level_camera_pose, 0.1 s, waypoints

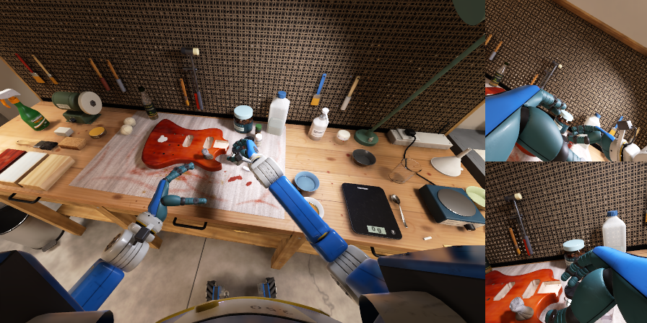R -37 517 482, -73 58 36, 38 -10 92, 50, tips 15 14 124, 21 79 125, 4 80 125. L -136 440 286, 88 15 45, 41 22 -88, 96, tips 15 12 123, 21 -106 124, 4 -106 125. Base. Head -3 50. Camera 1574, 0 77 64, 100 0 0
R491629370427558536538490592050t500500500i500500500m500500500 L466610321588515545541522412096t500500500i500500500m500500500 B500500500 E500500

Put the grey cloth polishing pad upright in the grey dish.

R475633380427561530533493594050
